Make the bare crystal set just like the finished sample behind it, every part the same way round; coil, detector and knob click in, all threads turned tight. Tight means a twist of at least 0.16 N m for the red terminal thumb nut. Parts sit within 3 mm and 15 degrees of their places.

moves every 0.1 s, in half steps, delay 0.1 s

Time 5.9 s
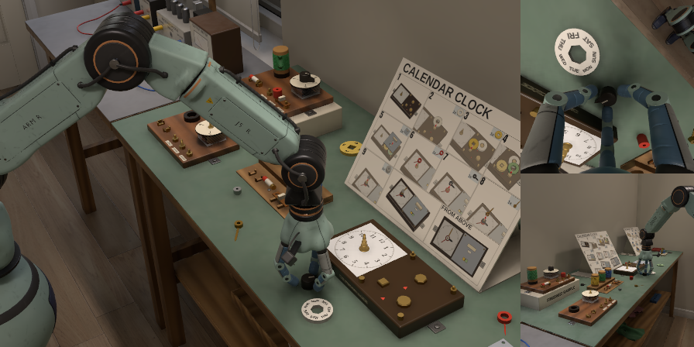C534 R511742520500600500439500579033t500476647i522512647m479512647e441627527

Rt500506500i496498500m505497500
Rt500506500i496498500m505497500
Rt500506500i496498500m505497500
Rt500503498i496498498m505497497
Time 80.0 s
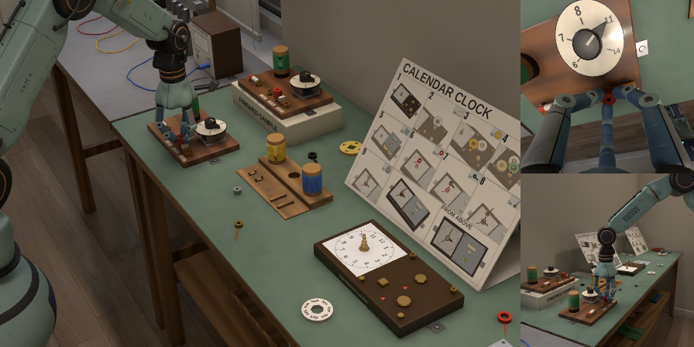C534 R442734641500600500470500405017t500486646i516508647m484509647e407618580

R500500500500450500500t500497500i503501500m497501500
R499500498500412500500t500496500i503502500m497502500
R497500499500394500500
R497500499500390500500m500501500
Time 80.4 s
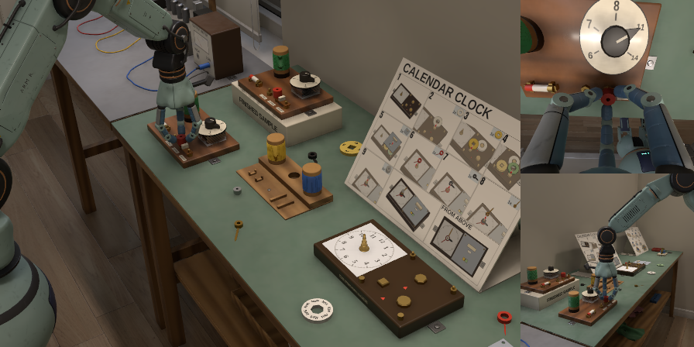C534 R442734641500600500515500401024t500483646i519510647m481510647e407618580

R498500501500390500500t500498500
R500500500500392500500t500498500i500500499
R499500498500390500500t500498500i499500499
R498500496500388500500t500498500
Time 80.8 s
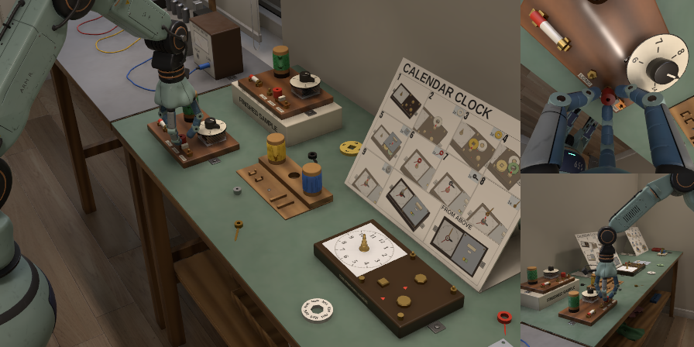C534 R441734641500600500583500444026t500480646i519510647m481511647e407618580

R499500498500388500500
R501500497498390501500
R501500497498392501500
R501502497500388500500
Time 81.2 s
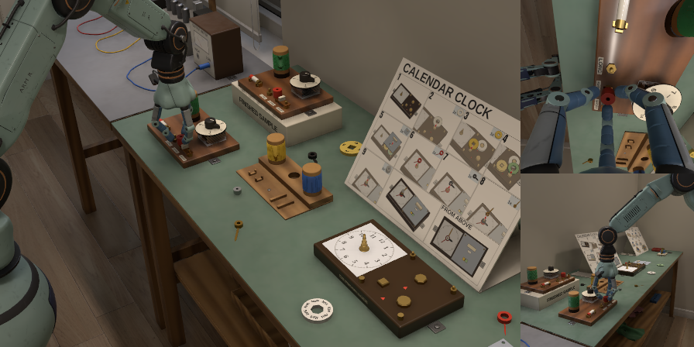C534 R441734640500600500597500522027t500479646i519511647m481511647e407618580

R502500499500388500500
R502500499500390500500
R502500499500390500500
R502500499500388500500
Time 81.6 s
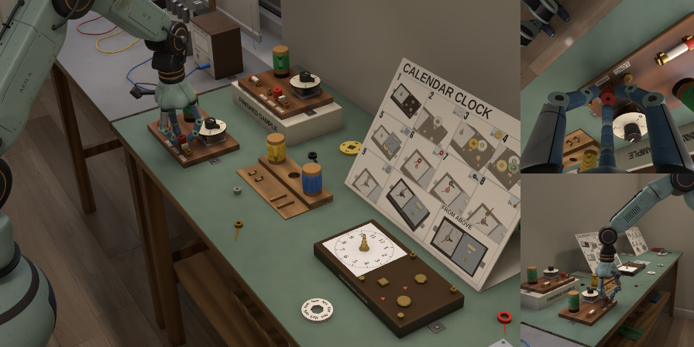C534 R442734640500600500549500587027t500479646i519511647m481511647e407618580

R500500500498390501500
R501500502498392501500
R501500502500392500500
R503500501500390500500
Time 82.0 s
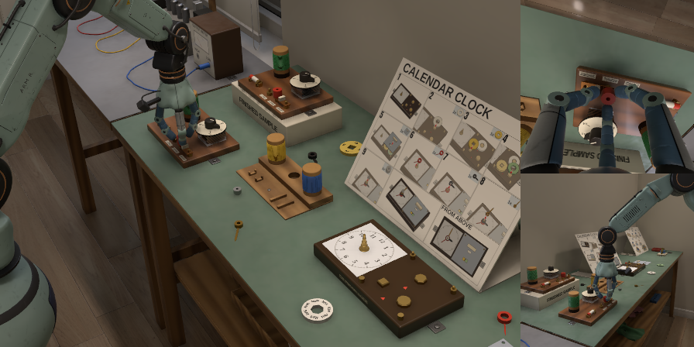C534 R442734640500600500469500595027t500479646i519511647m481511647e407618580

R503500501500388500500
R501502502500392500500
R501502502500388500500
R501500502500388500500
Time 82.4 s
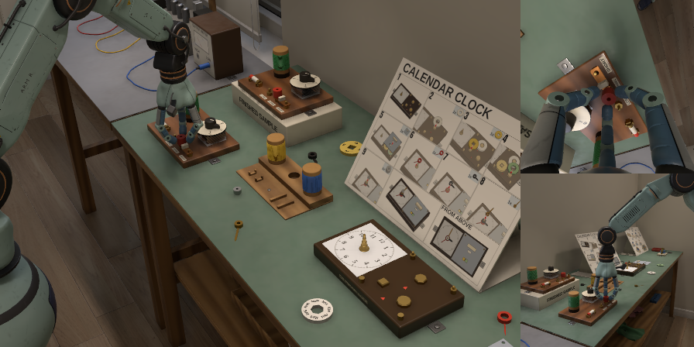C534 R442734640500600500409500541027t500479646i519511647m481511647e408618580

R501500502500390500500
R498500501500398500500
R498500501500434500500
hold
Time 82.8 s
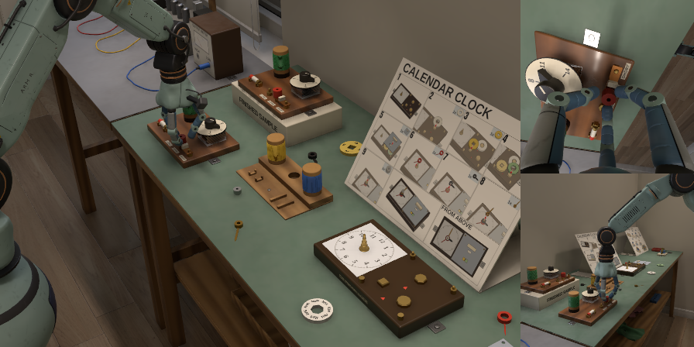C534 R442734641500600500406500467027t500479646i519511647m481511647e408618580

hold
hold
Rt500504501i496498500m505497500
R500500500500504500500
R500500500500506500500t500504500i496498500m505497500
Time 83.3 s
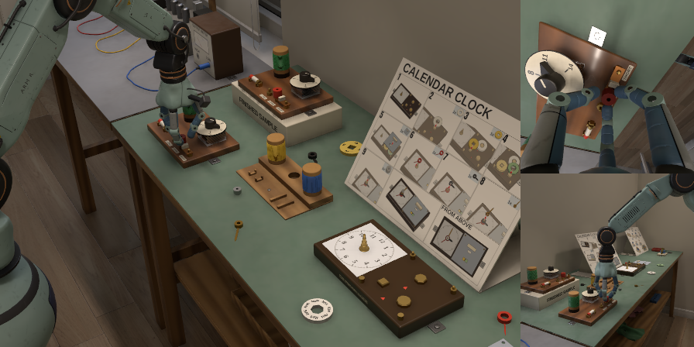C534 R442734641500600500407500463023t500480647i517510647m483510647e408618580

R500500500500506500500t500506500i499500500m501499500
R500502500502514499500t500506500m501500499
R502502499502530499500t500505500
R501502497500562500500t500505497i490495496m511494495
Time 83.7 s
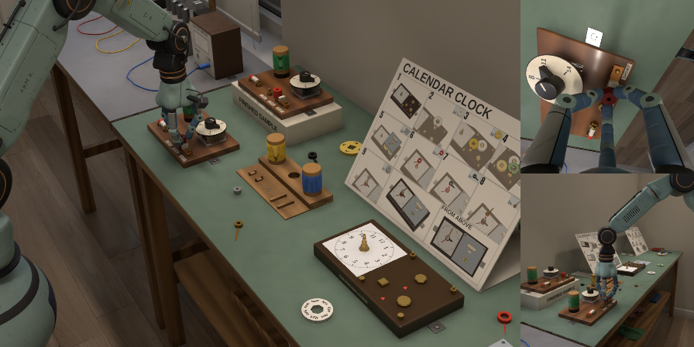C534 R442734641500600501404500472019t500485648i517509647m484510647e407618580

R499502498498592501500t500511493i482490491m519488490
R499502498500608500500t500516490i476487486m524485485
R499500498500610500500
R499500498500610500500i476489486m522488486
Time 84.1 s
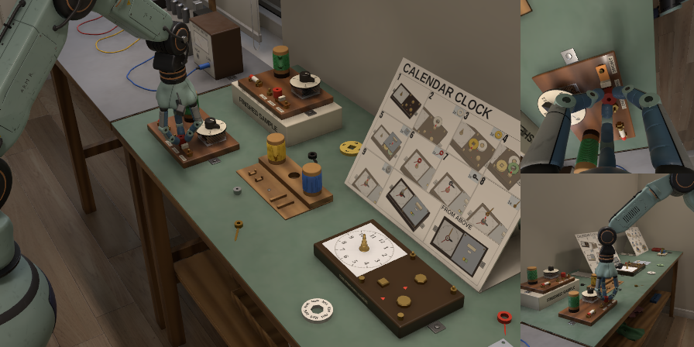C534 R442734640500600500408500539015t500486646i516508647m486508647e407618580

R499500498500612500500i477489486
R497500499500612500500
R497500499500610500500
R497500499500612500500
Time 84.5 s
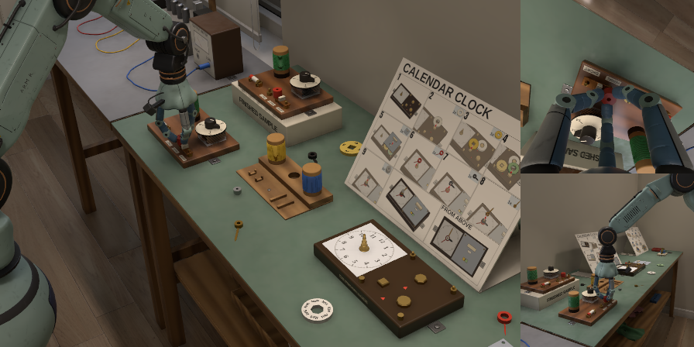C534 R442734640500600500467500594015t500486646i516508647m486508647e407618580

R498500501502612499500
R496500502502610499500
R496500502500610500500
R499500503500610500500
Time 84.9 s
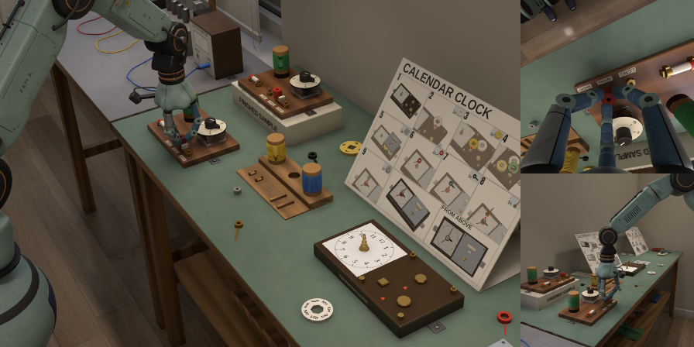C534 R441734640500600500547500588015t500486646i516508646m486507647e407618580

R499500503500612500500
R499500503502612499500
R500500504502612499500i476491486m521488487
R500500504502612499500
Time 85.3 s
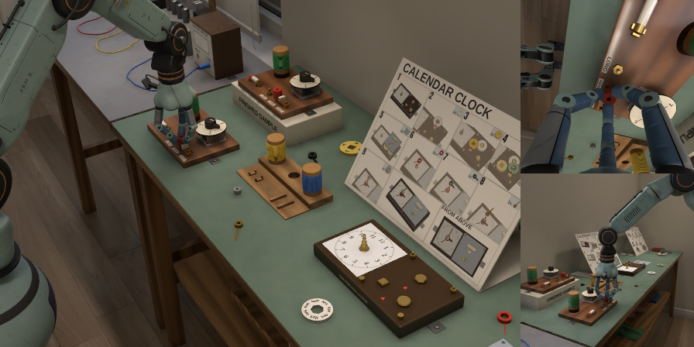C534 R441734640500600500597500524015t500486646i517506646m488509646e407618580

R501500506500610500500i474494486m519485487
R503498505500612500500
R503498505502610499500i474499487m517480487
R504500503502612499500i473501487m515478487
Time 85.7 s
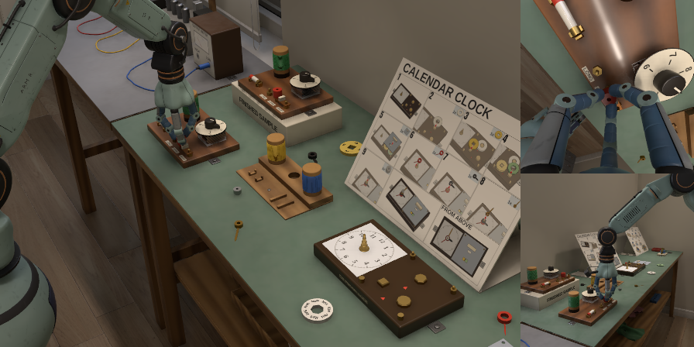C534 R441734641500600499584500446015t500487646i517502646m490514646e407618581

R505498502502614499500t501515492i473503487m514475487
R505498502502612499500t501515492i472504487m513474487
R505498502502606499500t501515492i471506487m512472487
R504498500500566500500t501515492i471507487m511471486
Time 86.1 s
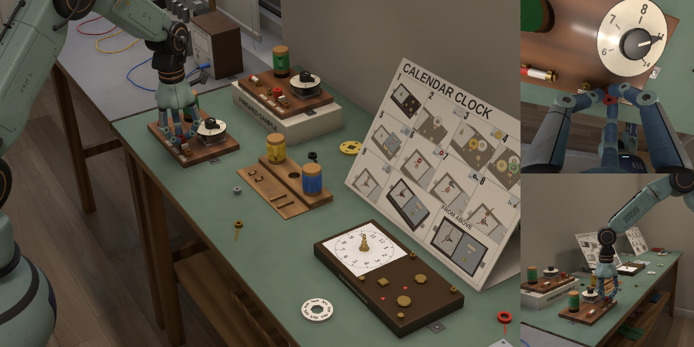C534 R441734641500600500517500401015t500487646i517500645m491515646e407618581

Rt501515492m511469486
Rt501515491i473508488m511468485
Rt501515491i475509489
Rt501512494i481505492m512476489
Rt500504498i494501498m505493497
Rt500499500i501501500m499500500
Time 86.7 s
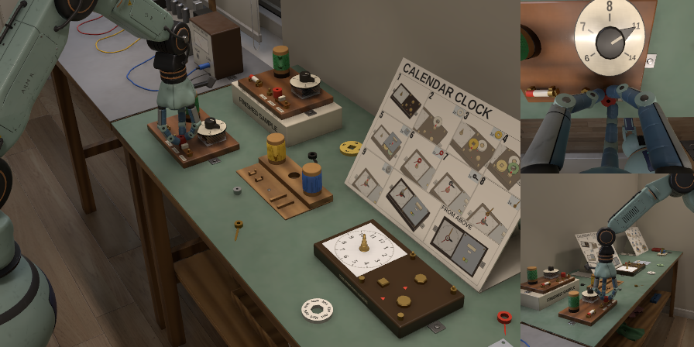C534 R442734641499600500498500400014t500487645i514499645m490516647e408619581

Rt500497500i502502500m497501500
Rt500495500i503504500m495502500
Rt500485500i512511501m486504500
Ri514513501m485499500
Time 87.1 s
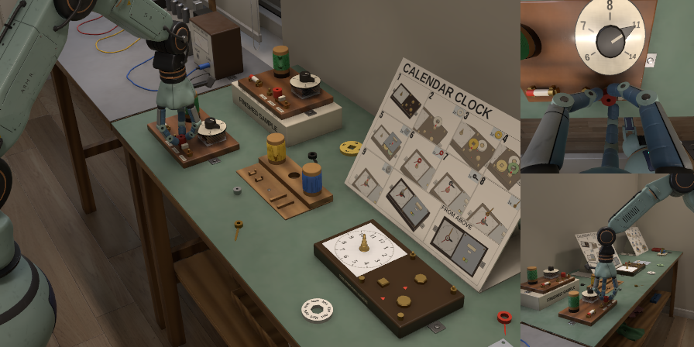C534 R442734641499600500498500400021t500483646i517499645m488518647e407619581

Rt500491500i510515501m489497500
Ri502508501m495496500
Ri498504501
Rm500498500
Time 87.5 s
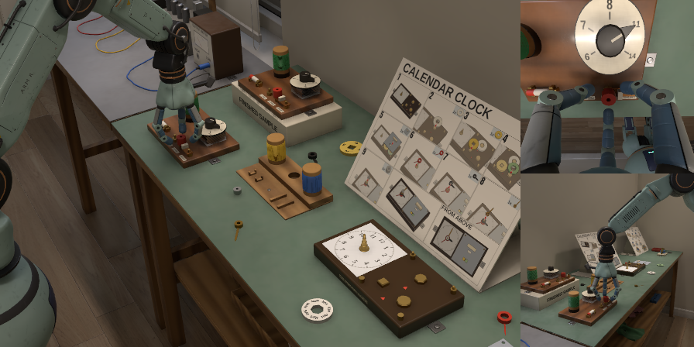C534 R442734641500600500498500400045t500471646i528514646m475517647e407618581

Rt500500501i498500500m500499500
R500496500
R500484500
R499466498
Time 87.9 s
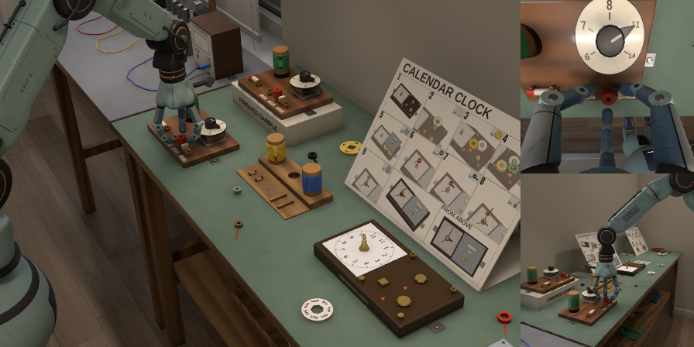C534 R442733641500600500498500400043t500471647i526515647m474515647e407618580

R496442493
R492420489
R484410479500502500500
R480414472
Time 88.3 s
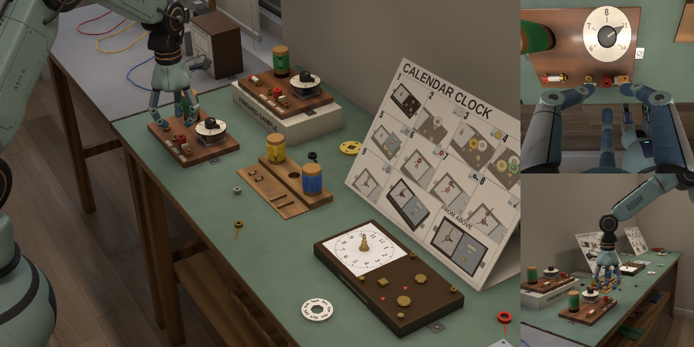C534 R440719639500600500498500400043t500471647i526515647m474515647e404612576

R482436471
R486456478
R492480489
hold
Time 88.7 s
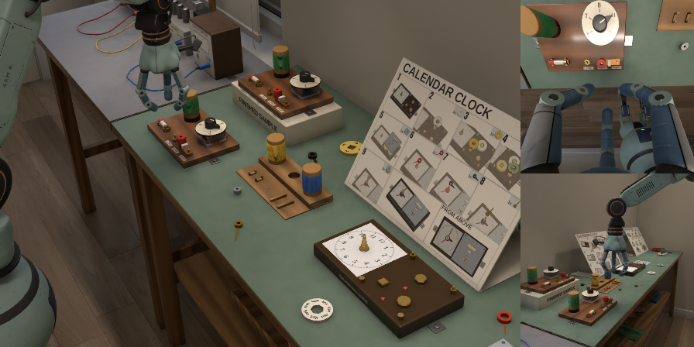C534 R437707634500600500497500400043t500471647i526515647m474515647e399604567

R500500500
hold
hold
hold
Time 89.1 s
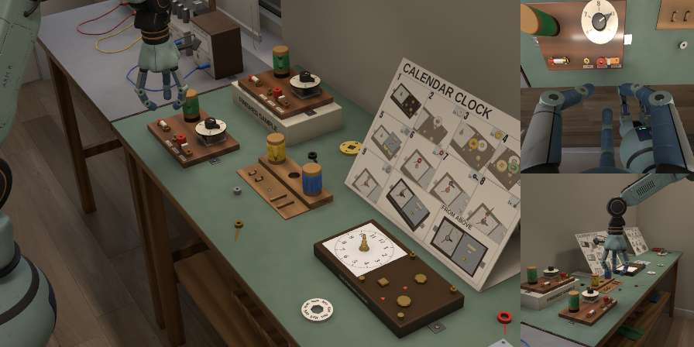C534 R437707634500600500497500400043t500471647i526515647m474515647e398604566

hold
hold
hold
